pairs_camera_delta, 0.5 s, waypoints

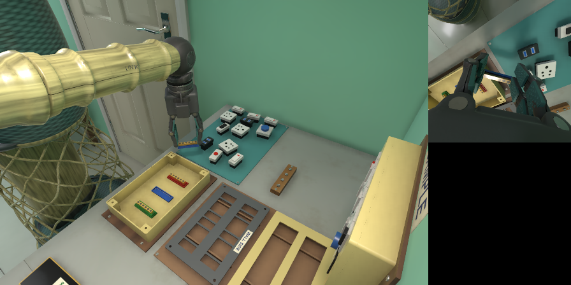R -77 -19 736, 4 77 64, 99 -11 7, 53. Camera 1321, -4 -77 -64

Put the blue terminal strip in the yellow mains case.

position x=-45 y=+77 z=-85 rotation rx=+1.1 ry=+29.4 rz=+24.6 grip=-10
